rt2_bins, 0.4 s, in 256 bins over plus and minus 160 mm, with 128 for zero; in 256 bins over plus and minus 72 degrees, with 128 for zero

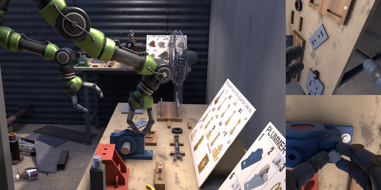R 519 -8 908, 1 0 -100, 99 17 1, 8, tips 0 -14 147, 12 12 148, -12 10 148. L 282 244 938, 70 14 -70, -68 -19 -71, 80, tips 0 50 145, 12 -48 146, -12 -48 146. Base. Camera 599 -1113 1350, -6 96 -27, 100 7 0

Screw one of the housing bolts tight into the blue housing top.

0 129 129 128 128 128 37 255 128 130 127 128 126 127 128 128 127 128 128 128 128 128 128 93 128 128 128 128 128 128 128 128 128 128 128 128
